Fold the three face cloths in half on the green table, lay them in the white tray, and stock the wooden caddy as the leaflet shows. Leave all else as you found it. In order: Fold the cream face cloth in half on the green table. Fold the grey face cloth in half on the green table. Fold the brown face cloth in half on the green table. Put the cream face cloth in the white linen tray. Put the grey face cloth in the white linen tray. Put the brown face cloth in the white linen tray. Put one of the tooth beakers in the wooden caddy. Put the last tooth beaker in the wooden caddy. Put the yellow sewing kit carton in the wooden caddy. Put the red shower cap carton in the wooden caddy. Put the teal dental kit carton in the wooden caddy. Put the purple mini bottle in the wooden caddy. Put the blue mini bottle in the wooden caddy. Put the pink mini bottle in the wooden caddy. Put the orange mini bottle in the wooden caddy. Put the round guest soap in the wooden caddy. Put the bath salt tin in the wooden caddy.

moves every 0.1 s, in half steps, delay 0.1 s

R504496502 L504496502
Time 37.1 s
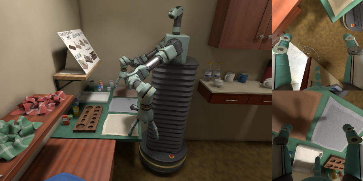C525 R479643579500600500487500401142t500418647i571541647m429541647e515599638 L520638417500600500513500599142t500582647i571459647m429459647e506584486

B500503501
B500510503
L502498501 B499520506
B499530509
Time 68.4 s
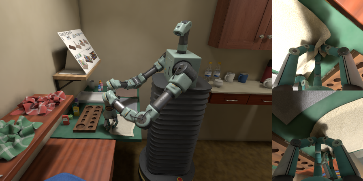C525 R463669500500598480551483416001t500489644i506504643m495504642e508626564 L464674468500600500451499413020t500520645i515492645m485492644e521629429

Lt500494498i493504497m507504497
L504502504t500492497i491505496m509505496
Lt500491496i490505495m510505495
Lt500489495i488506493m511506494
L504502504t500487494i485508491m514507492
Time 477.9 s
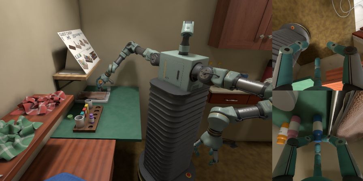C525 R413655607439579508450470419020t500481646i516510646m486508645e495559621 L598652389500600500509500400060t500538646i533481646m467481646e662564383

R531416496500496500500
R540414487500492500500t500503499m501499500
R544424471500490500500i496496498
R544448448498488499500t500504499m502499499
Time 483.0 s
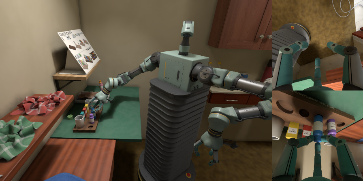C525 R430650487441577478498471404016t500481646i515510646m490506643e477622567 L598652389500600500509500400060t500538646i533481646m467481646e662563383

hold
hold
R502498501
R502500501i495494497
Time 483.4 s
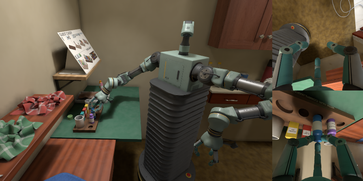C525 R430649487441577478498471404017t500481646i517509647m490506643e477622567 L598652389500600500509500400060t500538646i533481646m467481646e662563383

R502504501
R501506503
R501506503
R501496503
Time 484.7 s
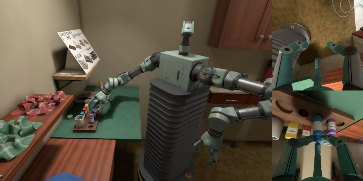C525 R430649487441577478498471404017t500481646i516510646m490506643e477622567 L598652389500600500509500400060t500538646i533481646m467481646e662563383

hold
hold
R501496503497500501500
R500496504496500500500
R502496505494500499500
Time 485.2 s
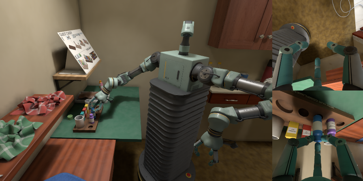C525 R430649487441577477498470405017t500481646i516510646m490506643e477622567 L598652389500600500509500400060t500538646i533481646m467481646e662563383

R502496505492500498500
Ri494493496
hold
hold
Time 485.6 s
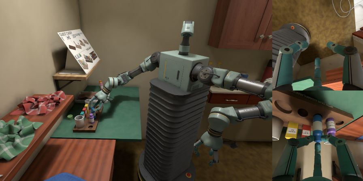C525 R430649487441577474498467406016t500481646i516510646m490506643e477622569 L598652389500600500509500400060t500538646i533481646m467481646e662563383

R500498500
hold
R501498498
R502498501
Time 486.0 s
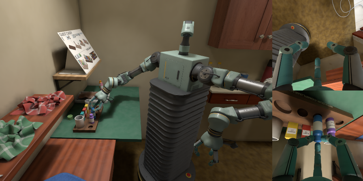C525 R430649487441577474498467406016t500481646i516509646m490506643e477622569 L598652389500600500509500400060t500538646i533481646m467481646e662563383

hold
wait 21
R500498504
hold
hold
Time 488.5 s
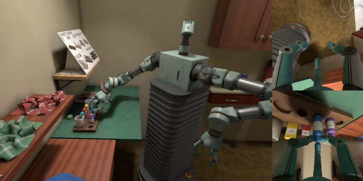C525 R430649487441577474498467406016t500481646i516509646m490506643e477622568 L598652389500600500509500400060t500538646i533481646m467481646e662563383

hold
hold
R503498504
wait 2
Ri495494497
hold
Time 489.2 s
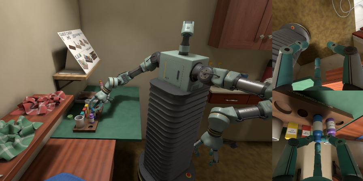C525 R430649487441577474498467406016t500481646i516509646m490506643e477622569 L598652389500600500509500400060t500538646i533481646m467481646e662563383

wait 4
R499498502
R498500504
hold
R501500503
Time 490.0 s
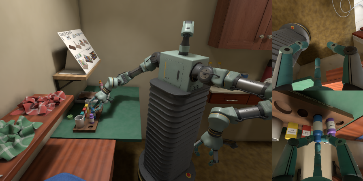C525 R430649487441577474498467406016t500481646i516509646m490506643e477622569 L598652389500600500509500400060t500538646i533481646m467481646e662563383

R503502504
hold
R501504503
R501504503
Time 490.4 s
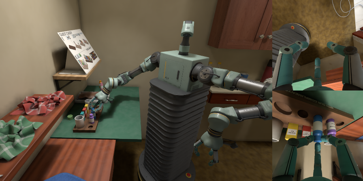C525 R430650487441577474498467406016t500481646i516509646m490506643e478622569 L598652389500600500509500400060t500538646i533481646m467481646e662563383

R501506503
R502506501
R502506501
R502506501
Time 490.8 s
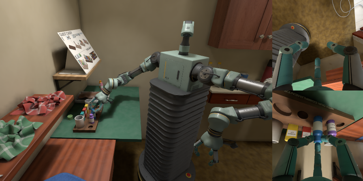C525 R430651487441577474498467406016t500481646i516509646m490506643e478623569 L598652389500600500509500400060t500538646i533481646m467481646e662563383

R501506503
R501506503
R501506503
R501506503
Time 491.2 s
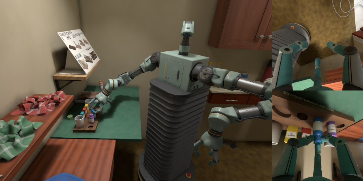C525 R430653487441577474498467406016t500481646i516510646m490506643e479624569 L598652389500600500509500400060t500538646i533481646m467481646e662563383

R501506503
R501508503
R501496503
hold
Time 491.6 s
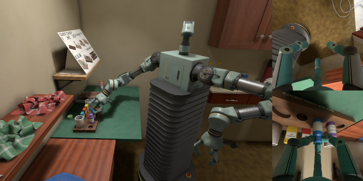C525 R430653487441576474498467406016t500482646i515510646m490506643e479624569 L599652389500600500509500400060t500538646i533481646m467481646e662563383

hold
hold
hold
R501498503
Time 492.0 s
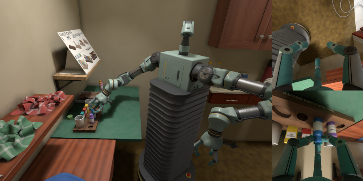C525 R430653487441577474498467406016t500482646i515510646m490506643e479624569 L598652389500600500509500400060t500538646i533481646m467481646e662563383

Rt500502499i498496499
Rt500501500i499500500
Rt500499500i501501500m499501500
Rt500497500i503501500m497502500
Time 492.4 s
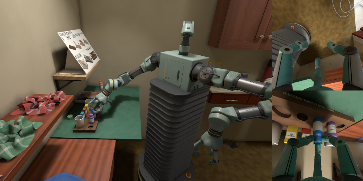C525 R430653487441577474498467406017t500481646i516511647m490506643e479624569 L598652389500600500509500400060t500538646i533481646m467481646e662563383

Rt500496500i504501500m496502501
Rt500493500i506502500m492505501
Ri505502500m491505502
Rm492504502
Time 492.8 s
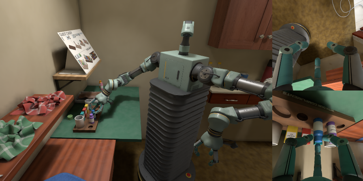C525 R430653487441577474498467406031t500475646i521513646m483510644e479624569 L598652389500600500509500400060t500538646i533481646m467481646e662563383

Rm494503502
Ri501500500
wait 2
R513480509t500499500i501500500m499501500
R529462519
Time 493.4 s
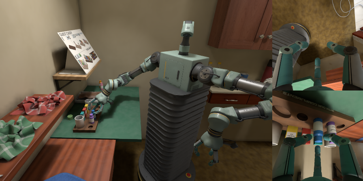C525 R430653487441577474498467406037t500473646i523514646m478513646e479624570 L598652389500600500509500400060t500538646i533481646m467481646e662563383

R544444547
R549440576
R540452607500506500500
R525468624500512500500
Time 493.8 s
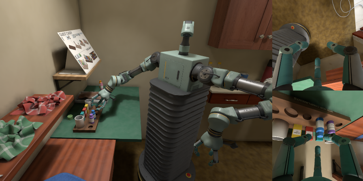C525 R436645495441576474498467406039t500472646i524514646m477514646e479618580 L598652389500600500509500400060t500538646i533481646m467481646e662563383

R509484634501520498500
R500492639501524498500
R497496640501526498500
R494498640501526498500
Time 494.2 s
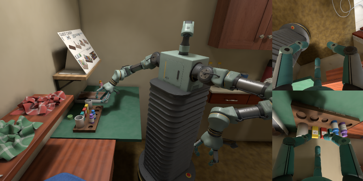C525 R438642515439577480489467406039t500472646i524514646m477514646e482610595 L598652389500600500509500400060t500538646i533481646m467481646e662563383

R494498640501526498500
R496498641501526498500
R495496639501524498500
R493496638501522498500
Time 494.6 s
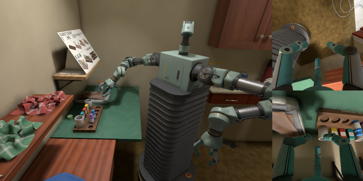C525 R437642539438577489475467409039t500472646i524514646m477514646e489591614 L598652389500600500509500400060t500538646i533481646m467481646e662563383

R489496638501520498500
R487496637501520498500
R486496639501518498500
R488496640501518498500
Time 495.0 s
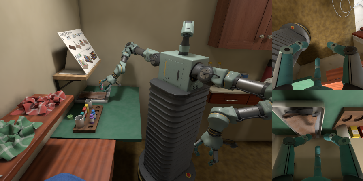C525 R435642565437578499462468413039t500472646i524514646m477514646e493551618 L598652389500600500509500400060t500538646i533481646m467481646e662564383

R487496641501518498500
R487498641501518498500
R487498641501518498500
R486498639501518498500
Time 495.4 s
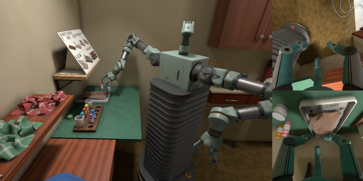C525 R433642589438578505453469418039t500472646i524514646m477514646e499540619 L598652389500600500509500400060t500538646i533481646m467481646e662564383

R481498636501516498500
R469502632500512500500
R457508626
R447516614
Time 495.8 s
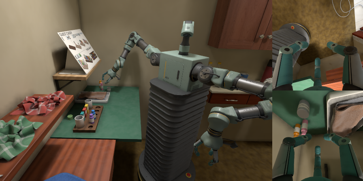C525 R430642609440579510446469422039t500472646i524514646m477514646e502538619 L598652389500600500509500400060t500538646i533481646m467481646e662564383

R448528581
R454534546
R473528518
R488514505
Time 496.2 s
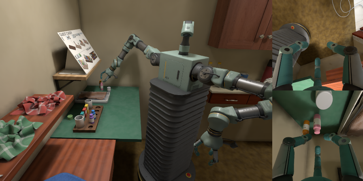C525 R421646625440579511446469422039t500472646i524514646m477514646e499544620 L598652389500600500509500400060t500538646i533481646m467481646e662564383

hold
hold
hold
R502496501
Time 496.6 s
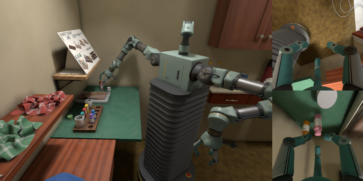C525 R419649626439579511445469422039t500472646i524514646m477514646e498546620 L598652389500600500509500400060t500538646i533481646m467481646e662564383

hold
R500500500
R497504501500502500500
R493510501501502498500
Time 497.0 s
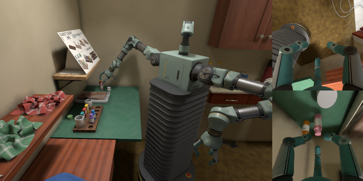C525 R419649626439579511445469422039t500472646i524514646m477514646e498546620 L598652389500600500509500400060t500538646i533481646m467481646e662564383

R487518503
R484522501
R483526503
R484522505
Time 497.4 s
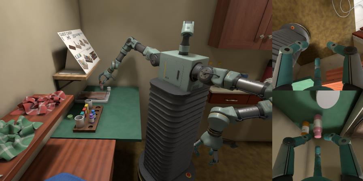C525 R416652626440579512445470423039t500472646i524514646m477514646e495549619 L598652389500600500509500400060t500538646i533481646m467481646e662564383

R488518505
R492510503
R497504501
hold
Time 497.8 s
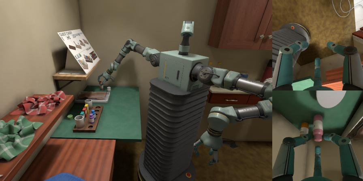C525 R414656627440579512445470423039t500472646i524514646m477514646e493554618 L598652389500600500509500400060t500538646i533481646m467481646e662564383

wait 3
R503496499
R504496497
hold
hold
